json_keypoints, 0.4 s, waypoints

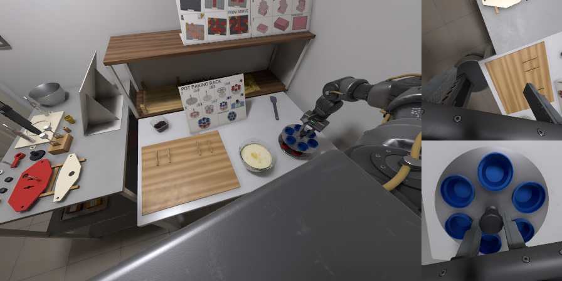R 343 -724 879, 0 -1 -100, 98 19 0, 34. L 460 299 1242, 0 0 -100, 72 -69 0, 110. Base. Head -26 54. Camera 116 -33 1509, 53 -25 -81, -43 -90 0
{"right": {"points": [342.8, -723.0, 999.4, 316.3, -728.9, 879.4, 369.1, -718.7, 879.3]}, "left": {"points": [459.5, 298.9, 1362.3, 506.6, 253.9, 1242.4, 413.1, 344.2, 1242.2]}, "base": [0.0, 0.0, 0.000], "head": [-0.449, 0.948]}

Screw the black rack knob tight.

{"right": {"points": [343.4, -719.9, 999.0, 335.8, -713.3, 879.0, 350.6, -726.7, 879.0]}, "left": {"points": [459.7, 300.4, 1362.1, 506.9, 255.3, 1242.2, 413.4, 345.6, 1241.9]}}
